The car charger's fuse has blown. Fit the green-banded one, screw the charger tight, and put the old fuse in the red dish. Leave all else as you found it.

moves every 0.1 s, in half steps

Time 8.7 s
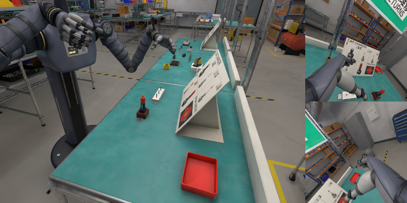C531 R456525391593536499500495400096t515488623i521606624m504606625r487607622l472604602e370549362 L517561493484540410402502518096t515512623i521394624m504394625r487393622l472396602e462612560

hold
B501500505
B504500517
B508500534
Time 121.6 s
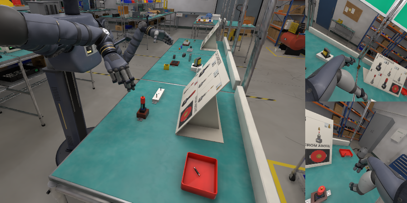C531 R479575399528595488544477413039t515520624i524574625m506574625r490541566l479539559e414518359 L519561544521540411403502478096t515512623i521394624m504394625r487393622l472396602e443612584

hold
hold
hold
hold
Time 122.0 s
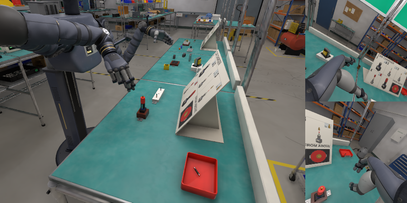C531 R479575399528595489544477413039t515520624i524574625m506574625r490541566l479539559e414518359 L519561544521540411403502478096t515512623i521394624m504394625r487393622l472396602e443612584

done
